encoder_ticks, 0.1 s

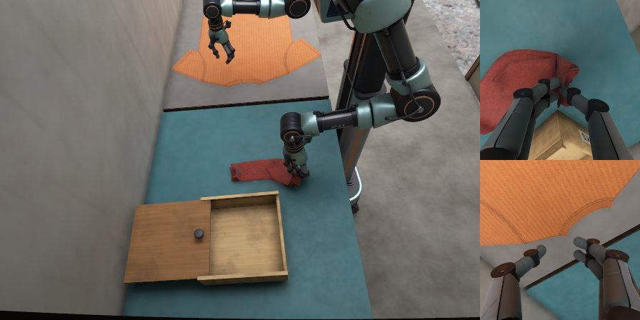R joints 1 3 100 3 -101 -143, 423 -251 152, 0 0 -100, -80 60 0, 42, tips 0 -30 146, 12 29 147, -12 29 147. L joints -36 17 114 9 -83 -43, 195 326 77, -8 10 -99, -62 77 13, 0, tips 0 8 147, 12 -6 148, -12 -6 148. Torso joints 923. Base. Camera 314 830 1013, 7 -53 -85, -99 7 -13
2062,2079,3190,2081,896,424,42,0,-30,146,12,29,147,-12,29,147,1636,2244,3348,2150,1109,1559,0,0,8,147,12,-6,148,-12,-6,148,923,0,0,2048

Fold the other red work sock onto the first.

2062,2078,3189,2080,896,424,42,0,-30,146,12,29,147,-12,28,147,1728,2120,3287,2010,1026,1550,0,0,-1,143,12,1,145,-12,2,145,923,0,0,2048
